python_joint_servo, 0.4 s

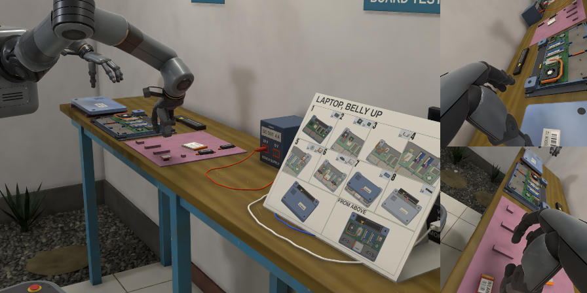R joints 36 118 -53 123 147 -48 -75, 402 -353 67, 0 2 -100, 33 94 2, 20, tips 18 21 108, 26 71 109, 6 44 75, -13 40 67. L joints 30 70 -14 91 115 -71 -53, 590 319 124, 11 -24 -96, -38 89 -26, 96, tips 17 13 122, 29 -106 123, 6 -107 125, -18 -107 121. Torso joints 568. Base. Camera -518 -1682 490, 63 73 -27, 76 -65 0
right.servo_j([0.635, 2.062, -0.918, 2.144, 2.568, -0.838, -1.304])
right.gripper.move(0.020)
right.move_thumb(0.018, 0.021, 0.108)
right.move_index(0.026, 0.071, 0.109)
right.move_middle(0.006, 0.044, 0.075)
right.move_ring(-0.013, 0.040, 0.067)
left.servo_j([0.524, 1.230, -0.251, 1.591, 2.014, -1.246, -0.927])
left.gripper.move(0.096)
left.move_thumb(0.017, 0.013, 0.122)
left.move_index(0.029, -0.106, 0.123)
left.move_middle(0.006, -0.107, 0.125)
left.move_ring(-0.018, -0.107, 0.121)
torso.move(0.568)
base.move(0.000, 0.000, 0.000)

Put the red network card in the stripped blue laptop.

right.servo_j([0.590, 2.045, -0.998, 2.061, 2.590, -0.843, -1.458])
right.move_thumb(0.017, 0.021, 0.107)
right.move_middle(0.006, 0.044, 0.074)
left.servo_j([0.524, 1.230, -0.251, 1.591, 2.013, -1.246, -0.928])
